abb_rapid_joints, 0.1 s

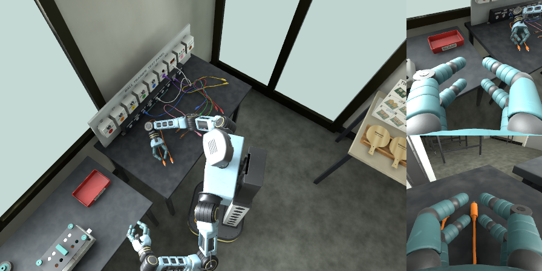R joints 45 22 -48 42 112 -106 -26, 429 -112 37, -55 77 -31, 81 58 0, 14, tips 19 -15 131, 19 14 130, -19 14 130, -19 -14 130. L joints -19 38 49 119 105 -85 41, 402 359 254, 59 -69 -42, -76 -65 0, 22, tips 19 19 131, 19 -19 131, -19 -19 131, -19 19 131. Torso joints 662. Base. Camera 64 518 1731, 8 -45 -89, -98 -22 3
T_ROB_R: MoveAbsJ [44.6,22.1,-48.3,42.4,112.0,-105.7,-25.5], vmax, fine, tool0;
T_ROB_R: g_MoveTo 13.6;
T_ROB_R: Set_thumb [18.6,-15.4,130.5];
T_ROB_R: Set_index [18.6,14.3,130.1];
T_ROB_R: Set_middle [-18.6,13.7,130.0];
T_ROB_R: Set_ring [-18.6,-13.9,130.1];
T_ROB_L: MoveAbsJ [-18.8,38.4,48.6,119.3,104.6,-84.9,41.3], vmax, fine, tool0;
T_ROB_L: g_MoveTo 22.0;
T_ROB_L: Set_thumb [18.6,19.0,130.9];
T_ROB_L: Set_index [18.6,-19.2,130.9];
T_ROB_L: Set_middle [-18.6,-19.4,131.1];
T_ROB_L: Set_ring [-18.6,19.0,131.1];
Set_torso [662.4];
Set_base [0.0,0.0,0.0];

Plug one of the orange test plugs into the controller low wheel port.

T_ROB_R: MoveAbsJ [44.2,21.0,-48.7,40.8,111.2,-105.0,-27.0], vmax, fine, tool0;
T_ROB_R: g_MoveTo 17.2;
T_ROB_R: Set_thumb [18.6,-16.7,130.8];
T_ROB_R: Set_index [18.6,17.0,131.0];
T_ROB_R: Set_middle [-18.6,16.7,130.8];
T_ROB_R: Set_ring [-18.6,-16.6,130.9];
T_ROB_L: g_MoveTo 22.3;
T_ROB_L: Set_thumb [18.6,19.5,130.9];
T_ROB_L: Set_index [18.6,-19.5,131.0];
T_ROB_L: Set_ring [-18.6,19.5,131.2];
Set_base [0.1,0.0,0.0];
